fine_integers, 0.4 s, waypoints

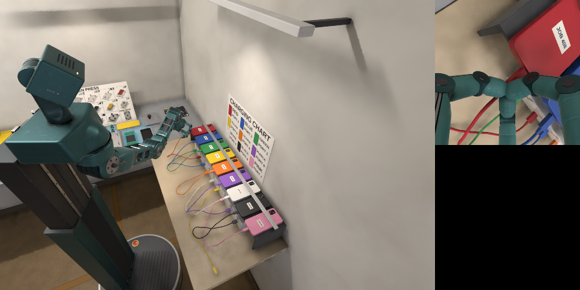R 324 599 112, 48 17 -86, 71 -66 27, 0, tips 0 -9 136, 5 3 134, -8 5 137. Base. Camera 446 -523 1016, 5 74 -67, 100 -4 3
32396,59880,11194,26894,12783,8102,33,0,-941,13635,538,311,13418,-846,488,13665,0,0,0

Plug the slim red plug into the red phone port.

32396,59880,11194,26883,12826,8243,0,0,-1192,13485,889,511,13419,-846,488,13366,-17,-3,11
